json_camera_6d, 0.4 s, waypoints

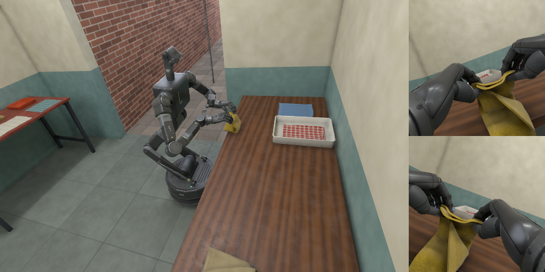R 192 -117 1630, 84 31 44, 54 -54 -65, 0, tips 15 43 122, 22 58 126, 3 58 125, -13 51 122, -28 53 109. L 220 -173 1700, 60 78 -16, -54 54 65, 0, tips 16 -42 123, 23 -58 126, 5 -57 125, -12 -52 122, -27 -54 109. Base. Camera 986, -13 -80 -58
{"right": {"position": [0.192, -0.117, 1.630], "rotation": [-0.031, -0.780, 0.625, 0.536, -0.541, -0.648], "gripper": 0.000, "thumb": [0.015, 0.043, 0.122], "index": [0.022, 0.058, 0.126], "middle": [0.003, 0.058, 0.125], "ring": [-0.013, 0.051, 0.122], "little": [-0.028, 0.053, 0.109]}, "left": {"position": [0.220, -0.173, 1.700], "rotation": [-0.596, 0.299, -0.746, -0.536, 0.543, 0.646], "gripper": 0.000, "thumb": [0.016, -0.042, 0.123], "index": [0.023, -0.058, 0.126], "middle": [0.005, -0.057, 0.125], "ring": [-0.012, -0.052, 0.122], "little": [-0.027, -0.054, 0.109]}, "base": [0.000, 0.000, 0.000]}

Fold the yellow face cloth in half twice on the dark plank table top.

{"right": {"position": [0.169, -0.103, 1.651], "rotation": [-0.057, -0.748, 0.661, 0.424, -0.618, -0.662], "gripper": 0.000, "thumb": [0.019, 0.072, 0.107], "index": [0.020, 0.036, 0.117], "middle": [0.004, 0.048, 0.121], "ring": [-0.013, 0.051, 0.122], "little": [-0.027, 0.053, 0.109]}, "left": {"position": [0.198, -0.158, 1.721], "rotation": [-0.623, 0.331, -0.709, -0.421, 0.622, 0.661], "gripper": 0.000, "thumb": [0.019, -0.071, 0.107], "index": [0.020, -0.038, 0.117], "middle": [0.005, -0.049, 0.121], "ring": [-0.012, -0.051, 0.122], "little": [-0.027, -0.054, 0.109]}, "base": [0.000, 0.000, 0.000]}
